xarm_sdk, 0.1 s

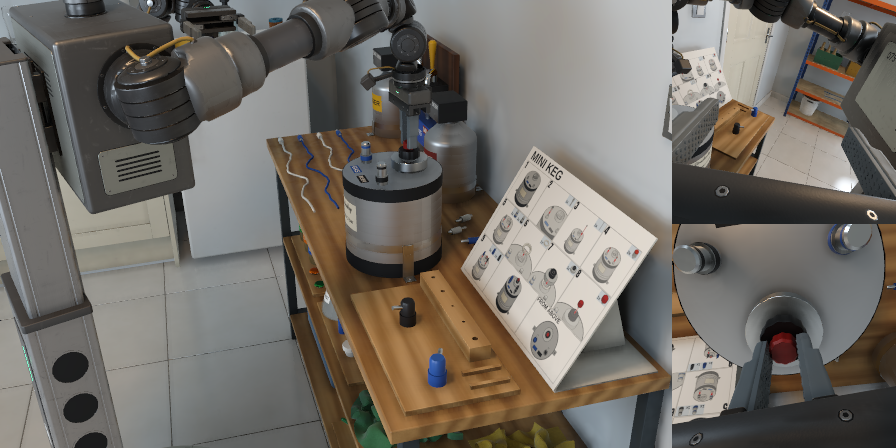R 643 -58 266, -1 0 -100, 22 98 0, 23. L 376 230 487, -4 -99 -11, -100 3 7, 110. Camera -233 -1286 833, 44 78 -45, 86 -51 -5
right.set_servo_cartesian([643.0, -58.3, 266.4, -179.9, -0.4, 167.4])
right.set_gripper_position(179)
left.set_servo_cartesian([375.9, 229.5, 486.8, 149.0, -82.5, -61.0])
left.set_gripper_position(850)

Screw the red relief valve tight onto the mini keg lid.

right.set_servo_cartesian([643.1, -58.0, 266.3, -179.8, -0.4, 167.4])
right.set_gripper_position(257)
left.set_servo_cartesian([376.1, 229.8, 486.6, 148.9, -82.5, -60.9])
